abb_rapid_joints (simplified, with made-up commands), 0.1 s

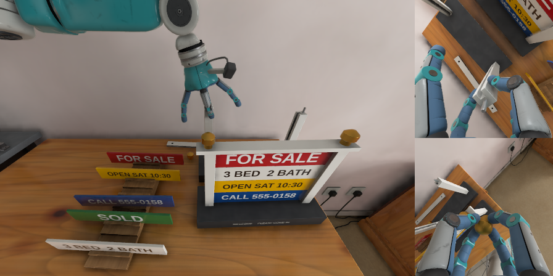R joints 59 53 -54 124 57 -88 -128, 457 -177 335, 44 11 -89, -81 -38 -44, 21, tips 0 -17 122, 17 0 123, 0 18 123, -17 0 123. L joints 57 51 -60 100 73 -73 87, 488 190 242, 16 -23 -96, -87 -50 -2, 18, tips 0 16 123, 76 0 122, 0 -15 122, -75 0 122. Torso joints 581. Base. Head 26 37. Camera 154 38 429, 72 35 -60, 44 -90 0
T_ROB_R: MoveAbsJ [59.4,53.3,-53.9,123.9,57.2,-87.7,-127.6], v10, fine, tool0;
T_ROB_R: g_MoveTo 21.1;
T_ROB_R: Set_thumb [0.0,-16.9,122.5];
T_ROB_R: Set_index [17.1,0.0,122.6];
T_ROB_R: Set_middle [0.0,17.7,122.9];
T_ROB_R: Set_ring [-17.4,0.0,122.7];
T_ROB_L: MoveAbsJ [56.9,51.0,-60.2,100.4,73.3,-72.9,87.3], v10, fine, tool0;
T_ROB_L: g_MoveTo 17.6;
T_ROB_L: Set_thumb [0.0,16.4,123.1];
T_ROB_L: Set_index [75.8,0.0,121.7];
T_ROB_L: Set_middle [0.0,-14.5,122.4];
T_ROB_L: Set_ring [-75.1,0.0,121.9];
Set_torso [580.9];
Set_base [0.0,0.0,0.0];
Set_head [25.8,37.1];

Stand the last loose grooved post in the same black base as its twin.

T_ROB_R: g_MoveTo 6.3;
T_ROB_R: Set_thumb [0.0,-6.8,117.4];
T_ROB_R: Set_index [2.2,-2.0,114.7];
T_ROB_R: Set_middle [-1.0,0.7,113.9];
T_ROB_R: Set_ring [-2.4,-2.0,115.6];
T_ROB_L: MoveAbsJ [56.8,50.8,-60.3,100.2,73.0,-72.7,87.3], v20, fine, tool0;
T_ROB_L: g_MoveTo 2.4;
T_ROB_L: Set_thumb [0.0,5.2,117.9];
T_ROB_L: Set_index [76.2,0.0,121.5];
T_ROB_L: Set_middle [0.0,1.1,114.5];
T_ROB_L: Set_ring [-75.2,0.0,121.8];
